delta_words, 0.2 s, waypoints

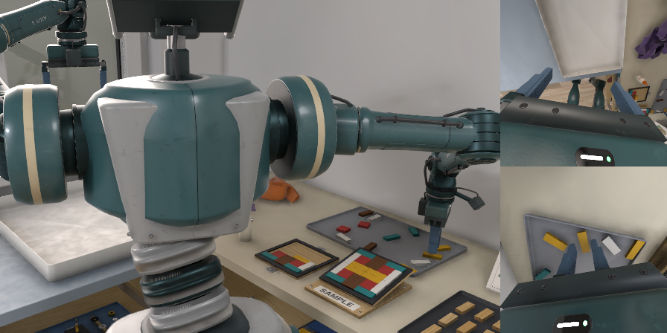R 454 575 1204, 0 100 0, -44 0 -90, 28. L -403 236 1269, 0 100 0, 95 0 31, 110. Base. Camera 611, 0 30 95, 100 -1 0

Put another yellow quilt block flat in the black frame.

R left 1 down 7 near 1 L right 0 B500500500
